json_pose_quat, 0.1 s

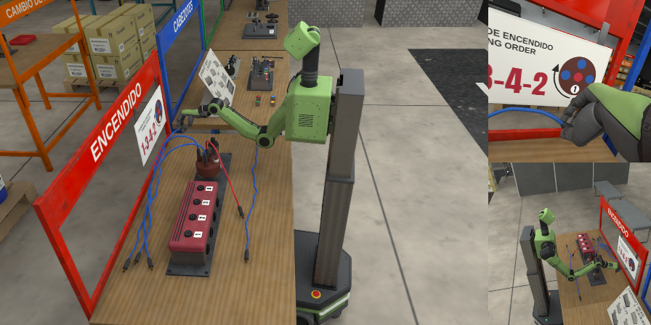R 673 -133 166, 44 27 -86, 88 -33 35, 9, tips 16 33 124, 26 57 126, 4 58 126, -13 54 122. Base. Camera -35 1393 1149, 20 -78 -59, -97 -23 -3
{"arm": {"position": [0.673, -0.133, 0.166], "rotation": [0.027, 0.770, 0.579, 0.267], "gripper": 0.009, "thumb": [0.016, 0.033, 0.124], "index": [0.026, 0.057, 0.126], "middle": [0.004, 0.058, 0.126], "ring": [-0.013, 0.054, 0.122]}, "base": [0.000, 0.000, 0.000]}

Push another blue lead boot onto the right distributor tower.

{"arm": {"position": [0.656, -0.132, 0.213], "rotation": [0.018, 0.774, 0.536, 0.337], "gripper": 0.000, "thumb": [0.019, 0.067, 0.109], "index": [0.020, 0.038, 0.118], "middle": [0.004, 0.047, 0.121], "ring": [-0.012, 0.050, 0.120]}}
